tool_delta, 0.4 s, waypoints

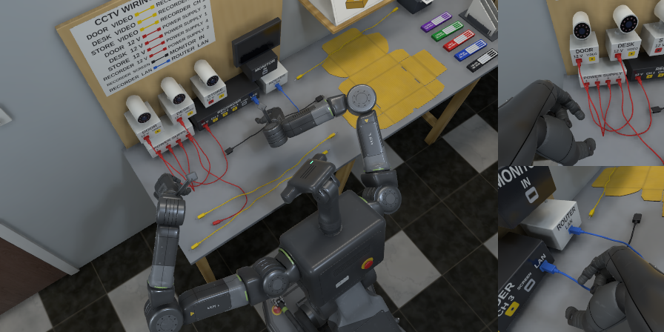R 11 1381 916, -56 70 45, 71 12 69, 22, tips 15 21 124, 15 72 125, 7 43 74, -10 40 66, -22 39 59. L -242 1191 538, 32 88 35, 75 0 -67, 17, tips 15 -25 124, 15 -70 125, 6 -43 74, -10 -40 66, -21 -39 59. Base. Camera 2246, -3 89 45, 100 3 0

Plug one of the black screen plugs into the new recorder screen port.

R491471494524497473501t500500500i500500500m500500500r500499500l500500500 L501500500500500500499t500500500i500500500m500500500r500501499l500500500 B499501500
